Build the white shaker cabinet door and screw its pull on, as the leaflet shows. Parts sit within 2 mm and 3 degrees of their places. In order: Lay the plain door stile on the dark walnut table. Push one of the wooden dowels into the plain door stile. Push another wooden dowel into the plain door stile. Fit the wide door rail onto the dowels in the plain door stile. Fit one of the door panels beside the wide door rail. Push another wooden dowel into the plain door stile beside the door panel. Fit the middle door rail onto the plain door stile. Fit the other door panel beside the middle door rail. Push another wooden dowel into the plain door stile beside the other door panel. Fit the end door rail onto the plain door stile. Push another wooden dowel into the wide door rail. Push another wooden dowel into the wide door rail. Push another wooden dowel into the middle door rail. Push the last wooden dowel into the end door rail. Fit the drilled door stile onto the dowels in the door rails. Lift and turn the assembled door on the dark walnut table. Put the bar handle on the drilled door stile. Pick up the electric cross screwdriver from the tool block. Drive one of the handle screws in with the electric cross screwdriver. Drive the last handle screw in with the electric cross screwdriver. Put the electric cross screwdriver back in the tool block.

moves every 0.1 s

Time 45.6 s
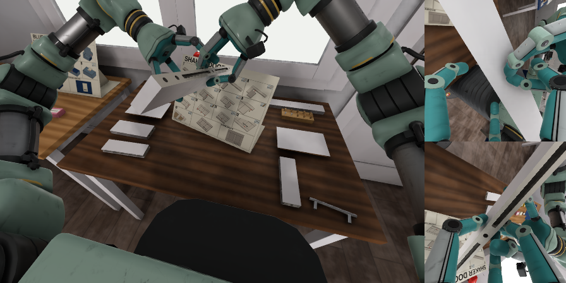C548 R495543341431573495431437537011t500478646i501506645m490506643e581540308 L488549341570559461567427510111t500573646i551470646m450470646e399545322 E513548

Lt500493500
Ri489476484 Lt500493500m499500500
Lt500493500
Lt500494500
Rt500527485i490476485m511487491
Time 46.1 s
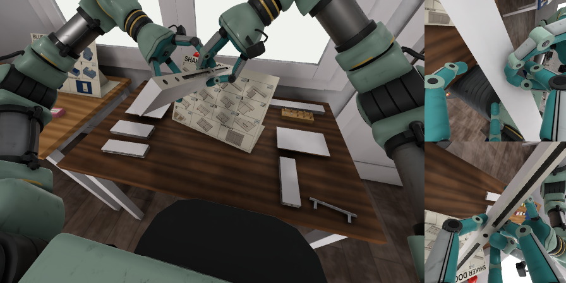C548 R495543341431573495431437537011t500477647i501506645m490506643e581540308 L488549341570560461567427510104t500561647i552470647m448470646e399545322 E513548

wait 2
L498497499
Rt500528485i491475486m510487492 L494493501499501500500
L486488505498502500500
L476481510496503500500
L463485509498503503500
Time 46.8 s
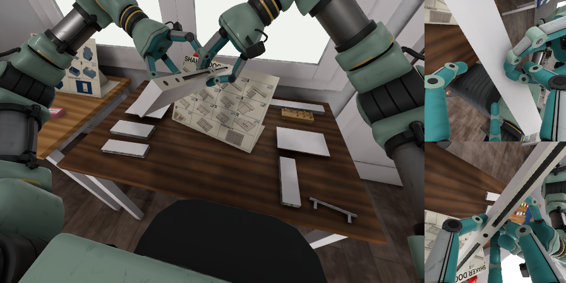C548 R495543341431573495431437537011t500477647i502506645m490505643e581540308 L484546342570559459567427510104t500560647i552470647m448470646e399544322 E513548

L449495502501503509500
R501498498501498499500 L438511491505502515500
R501498498504495499500t500528484i491476486m509486492 L433524481509501520500
R501498499508491498500 L431533476512500523500
R501498500513486498500 L431538473513500524500
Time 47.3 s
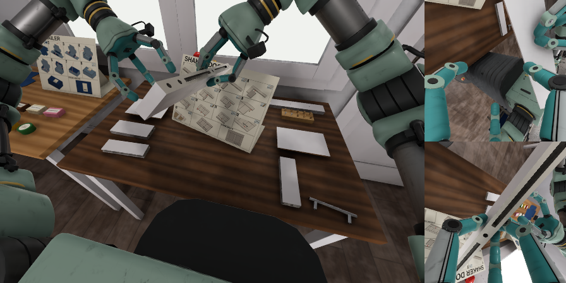C548 R495543341432573495429437532011t500477647i502506645m490505643e580539307 L461551340557573462580440504104t500560647i552470647m448470646e388539312 E513548

R501498500517482497500 L432540473513501525500
R501498500519480497500 L432540473513501525500
R501498500520478497500 L433540473513501525500
R501499501519478496500i491477487m508486492 L432540473514500524500
R501498501519477496500 L433540473513500524500
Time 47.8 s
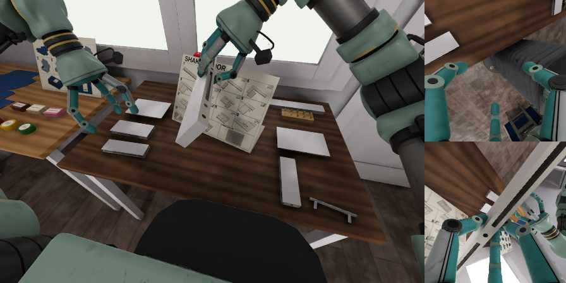C548 R495544342437577496423436496011t500477647i502506645m490505643e579535307 L433568330529593477595469496104t500560647i552470647m448470646e373540295 E513548

R501498500519477496500 L434540473513500524500
R501498500518477497500 L442535476511500522500
R502498500518477497500 L453529480510500518500
R502498500517477496500t500529483i492477487m507485492 L468519486507500513500
R502498500518476496500 L482510491
